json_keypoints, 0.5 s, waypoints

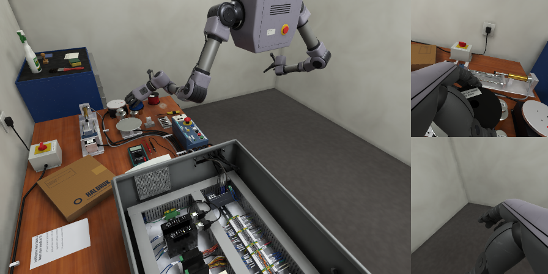R 371 -510 139, 70 9 -70, 13 -99 -1, 96, tips 15 -12 123, 26 105 124, 5 106 125, -16 106 122, -40 102 103. L 416 571 165, 68 18 -71, 27 -96 1, 74, tips 15 -9 124, 25 -98 125, 5 -97 125, -15 -96 122, -37 -90 109. Base. Camera -883 898 803, 68 -44 -59, -54 -84 0
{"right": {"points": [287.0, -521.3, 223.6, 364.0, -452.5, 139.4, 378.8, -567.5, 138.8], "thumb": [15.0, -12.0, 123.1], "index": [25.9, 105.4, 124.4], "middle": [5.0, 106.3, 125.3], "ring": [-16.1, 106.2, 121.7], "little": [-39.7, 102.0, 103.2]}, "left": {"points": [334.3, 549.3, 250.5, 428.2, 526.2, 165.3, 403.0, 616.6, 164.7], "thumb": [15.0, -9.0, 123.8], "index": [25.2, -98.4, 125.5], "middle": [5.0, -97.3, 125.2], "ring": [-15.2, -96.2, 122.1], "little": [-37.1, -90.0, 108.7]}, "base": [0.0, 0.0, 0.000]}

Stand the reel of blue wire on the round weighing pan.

{"right": {"points": [286.8, -520.5, 223.4, 364.1, -451.8, 139.3, 378.6, -566.9, 138.7]}, "left": {"points": [307.8, 615.3, 211.5, 400.6, 609.0, 126.0, 371.8, 682.7, 125.9], "thumb": [17.9, -47.8, 116.5], "index": [23.3, -73.2, 126.7], "middle": [5.0, -81.2, 124.2], "ring": [-15.2, -89.0, 122.5], "little": [-37.0, -90.5, 108.8]}, "base": [0.0, 0.1, 0.000]}
